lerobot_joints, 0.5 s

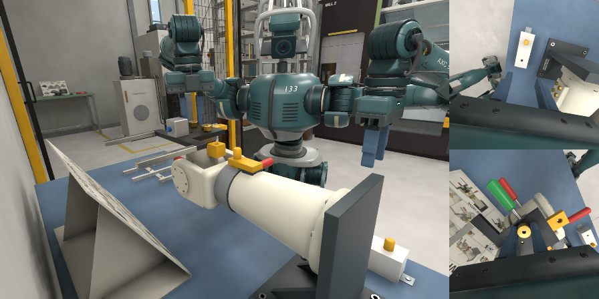R joints 126 17 -109 71 -55 95 2, 500 -81 299, -1 0 -100, -75 66 1, 25. L joints 103 59 -80 97 100 -110 113, 446 317 243, 0 -1 -100, 95 -31 0, 44. Torso joints 285. Base. Camera 969 290 417, -81 -49 -32, -50 86 -4
{"right_j1.pos": 125.6, "right_j2.pos": 16.6, "right_j3.pos": -108.6, "right_j4.pos": 71.3, "right_j5.pos": -55.4, "right_j6.pos": 95.2, "right_j7.pos": 1.9, "right_grip.pos": 22, "left_j1.pos": 103.4, "left_j2.pos": 59.2, "left_j3.pos": -80.0, "left_j4.pos": 97.4, "left_j5.pos": 100.3, "left_j6.pos": -110.0, "left_j7.pos": 112.5, "left_grip.pos": 40, "t1.pos": 284.7, "forward.pos": 0.0, "left.pos": 0.0, "turn_left.pos": 0.0}

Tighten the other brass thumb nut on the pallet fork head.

{"right_j1.pos": 131.0, "right_j2.pos": 14.5, "right_j3.pos": -118.1, "right_j4.pos": 71.1, "right_j5.pos": -47.7, "right_j6.pos": 90.4, "right_j7.pos": 60.0, "right_grip.pos": 18, "left_j1.pos": 103.4, "left_j2.pos": 59.2, "left_j3.pos": -80.0, "left_j4.pos": 97.3, "left_j5.pos": 100.3, "left_j6.pos": -110.0, "left_j7.pos": 112.5, "left_grip.pos": 40, "t1.pos": 284.3, "forward.pos": 0.1, "left.pos": 0.0, "turn_left.pos": 0.0}
